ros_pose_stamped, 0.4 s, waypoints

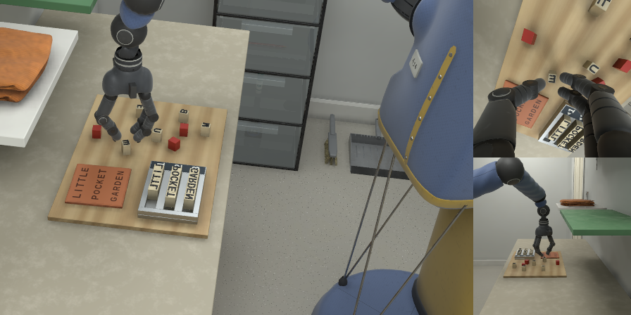R 801 -120 74, 2 1 -100, -99 -15 -2, 24, tips 0 -24 176, 15 23 178, -15 22 178. Base. Camera 955 1357 1148, -22 -76 -61, -97 21 9
pose: {position: {x: 0.8015, y: -0.1201, z: 0.0740}, orientation: {x: -0.759, y: 0.651, z: -0.005, w: 0.008}}
gripper: {position: 0.0239}
thumb: {thumb_x: 0.0000, thumb_y: -0.0236, thumb_z: 0.1761}
index: {index_x: 0.0152, index_y: 0.0232, index_z: 0.1783}
middle: {middle_x: -0.0152, middle_y: 0.0223, middle_z: 0.1780}
base: {forward: 0.0000, left: 0.0000, turn_left: 0.000}

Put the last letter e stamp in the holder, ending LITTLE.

pose: {position: {x: 0.8060, y: -0.1214, z: 0.0737}, orientation: {x: -0.453, y: 0.892, z: -0.002, w: 0.004}}
gripper: {position: 0.0233}
thumb: {thumb_x: 0.0000, thumb_y: -0.0229, thumb_z: 0.1760}
index: {index_x: 0.0152, index_y: 0.0229, index_z: 0.1776}
middle: {middle_x: -0.0152, middle_y: 0.0221, middle_z: 0.1774}
